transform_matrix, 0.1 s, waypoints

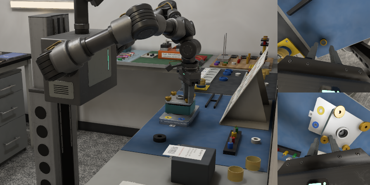R 526 16 99, -1 0 -100, -63 77 0, 35. L 424 392 50, 0 0 -100, -62 -79 0, 38. Base. Camera 909 -1485 566, -36 89 -28, 93 37 0
right matrix: -0.773 -0.634 -0.007 0.526 -0.634 0.773 0.000 0.016 0.006 0.004 -1.000 0.099; gripper: 0.035
left matrix: 0.788 -0.616 0.003 0.424 -0.616 -0.788 0.000 0.392 0.002 -0.002 -1.000 0.050; gripper: 0.038
base: 0.000 0.000 0.000

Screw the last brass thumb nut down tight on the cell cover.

right matrix: 0.078 -0.997 -0.004 0.526 -0.997 -0.078 -0.007 0.017 0.007 0.004 -1.000 0.099
left matrix: 0.788 -0.616 0.003 0.424 -0.616 -0.788 0.000 0.392 0.002 -0.002 -1.000 0.049
base: 0.000 0.000 0.001
